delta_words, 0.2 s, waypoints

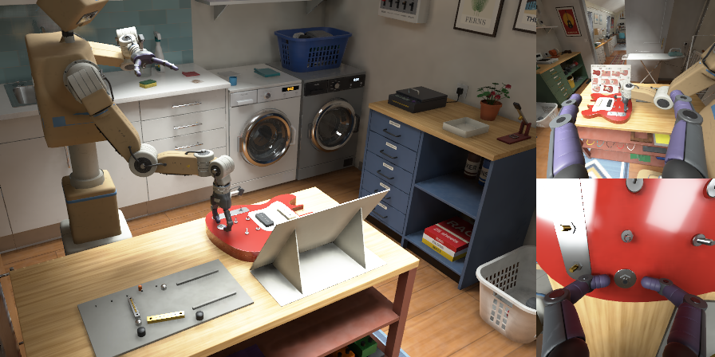R -139 937 1443, -1 100 -1, 53 0 -85, 40, tips 0 -29 131, 0 28 131. L -395 465 1753, 61 21 -76, -78 0 -62, 126, tips 0 75 146, 0 -74 147. Base. Camera 979, 1 46 89, 100 -3 0

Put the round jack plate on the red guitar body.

R right 0 open 1t500500499i500501500 L tipaway 0 B500500500
